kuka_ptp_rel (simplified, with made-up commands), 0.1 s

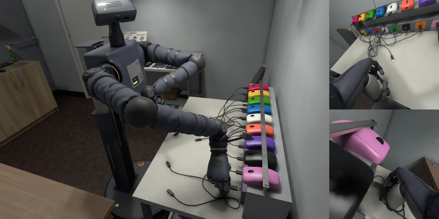R joints 92 36 -122 84 -118 83 -26, 609 -332 34, 25 -1 -97, -3 -100 0, 0, tips 18 37 106, 19 51 108, 7 45 64, -11 43 57, -22 41 52. L joints 83 -7 -108 120 -123 109 -7, 324 -72 70, 10 -24 -97, -78 -63 8, 10, tips 17 -30 107, 18 -65 108, 6 -44 74, -10 -40 66, -21 -39 59. Torso joints 692. Base. Camera 599 -840 672, -32 80 -51, 94 33 -8

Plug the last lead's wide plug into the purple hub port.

R: PTP_REL {A1 0.07, A2 -0.14, A3 -0.05, A4 -0.01, A5 -0.20, A6 0.03, A7 -0.06}
R: GRIP(0.4)
